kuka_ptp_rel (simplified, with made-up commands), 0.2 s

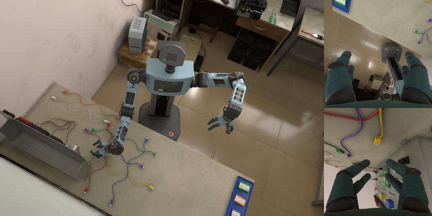R joints 36 8 4 73 -47 -105 -13, 518 -479 102, -14 -74 -65, 98 -19 0, 33, tips 19 -25 131, 19 25 131, -19 25 131, -19 -25 131. L joints 153 40 -129 74 -50 109 -65, 455 300 460, 0 0 -100, 0 -100 0, 112, tips 19 66 131, 19 -66 131, -19 -66 131, -19 66 131. Torso joints 645. Base. Camera 1012 -143 1730, -46 7 -89, -2 100 8

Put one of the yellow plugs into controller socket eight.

R: PTP_REL {A1 3.26, A2 -0.26, A3 -0.18, A4 -7.83, A5 -2.46, A6 -0.42, A7 5.96}
R: GRIP(33.4)
L: PTP_REL {A1 -0.05, A2 -0.04, A3 0.00, A4 -0.06, A5 0.00, A6 0.00, A7 -0.03}
